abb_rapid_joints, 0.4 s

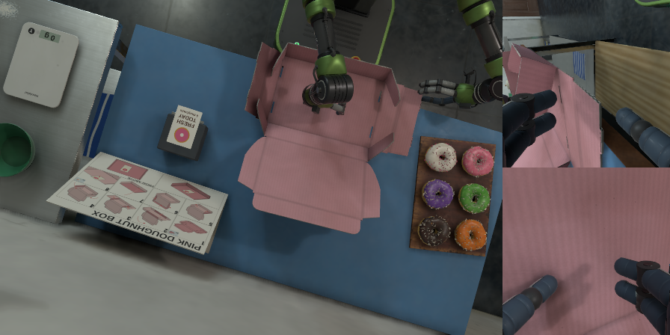R joints -25 14 82 -15 -102 -71, 502 6 33, -3 40 -92, -6 91 40, 52, tips 0 -35 145, 12 34 146, -12 34 147. L joints 40 -6 93 22 -92 -130, 375 285 20, 12 -86 -49, 13 50 -85, 54, tips 0 36 145, 12 -35 146, -12 -35 146. Torso joints 679. Base. Camera 793 -157 1377, -3 -1 -100, -28 96 0
T_ROB_R: MoveAbsJ [-25.1,13.9,82.3,-15.4,-101.9,-71.4], vmax, fine, tool0;
T_ROB_R: g_MoveTo 52.2;
T_ROB_R: Set_thumb [0.0,-35.5,145.2];
T_ROB_R: Set_index [11.5,33.9,146.4];
T_ROB_R: Set_middle [-11.5,33.8,146.5];
T_ROB_L: MoveAbsJ [40.1,-5.5,92.9,21.6,-92.4,-129.7], vmax, fine, tool0;
T_ROB_L: g_MoveTo 54.3;
T_ROB_L: Set_thumb [0.0,36.3,145.2];
T_ROB_L: Set_index [11.5,-35.1,146.5];
T_ROB_L: Set_middle [-11.5,-35.1,146.5];
Set_torso [678.7];
Set_base [0.0,0.0,0.0];

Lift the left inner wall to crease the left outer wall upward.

T_ROB_R: MoveAbsJ [-24.4,13.6,80.8,-14.4,-99.3,-71.8], vmax, fine, tool0;
T_ROB_R: g_MoveTo 78.1;
T_ROB_R: Set_thumb [0.0,-60.5,145.2];
T_ROB_R: Set_index [11.5,33.7,146.6];
T_ROB_R: Set_middle [-11.5,34.1,146.6];
T_ROB_L: MoveAbsJ [34.4,-7.5,99.9,20.8,-96.9,-121.8], vmax, fine, tool0;
T_ROB_L: g_MoveTo 54.6;
T_ROB_L: Set_thumb [0.0,36.4,145.1];
T_ROB_L: Set_index [11.5,-35.5,146.5];
T_ROB_L: Set_middle [-11.5,-35.5,146.5];
Set_torso [677.6];
Set_base [-0.1,0.0,0.0];
